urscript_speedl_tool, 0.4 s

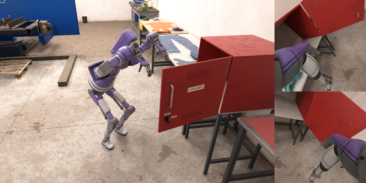R 61 662 1467, 0 100 0, 75 0 -66, 96, tips 15 -12 123, 21 106 124, 4 106 125, -13 107 122. L 228 659 1801, 0 100 0, -75 0 66, 96, tips 15 12 123, 21 -106 124, 4 -106 125, -13 -107 122. Base. Camera 1742, 0 50 87, 100 0 0

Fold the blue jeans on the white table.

speedl(in_tool([0.000, 0.000, 0.000, 0.00, 0.00, 0.00]), a=5) # right
rq_move(0) # right
set_thumb([0.000, 0.000, 0.000]) # right
set_index([0.000, 0.000, 0.000]) # right
set_middle([0.000, 0.000, 0.000]) # right
set_ring([0.000, 0.000, 0.000]) # right
speedl(in_tool([0.000, 0.000, 0.000, 0.00, 0.00, 0.00]), a=5) # left
rq_move(0) # left
set_thumb([0.000, 0.000, 0.000]) # left
set_index([0.000, 0.000, 0.000]) # left
set_middle([0.000, 0.000, 0.000]) # left
set_ring([0.000, 0.000, 0.000]) # left
set_base([-0.002, 0.168, 0.337])
